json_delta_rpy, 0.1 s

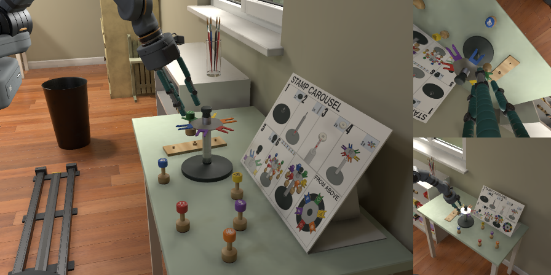R 612 -94 186, 40 -6 -92, -91 11 -40, 45. Camera 406 -1123 570, 23 88 -42, 97 -25 -1

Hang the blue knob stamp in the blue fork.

{"arm": {"position": {"x": -16.1, "y": -14.4, "z": -2.5}, "rotation": {"roll": -0.1, "pitch": 0.4, "yaw": 2.3}, "grip": 0.37}}
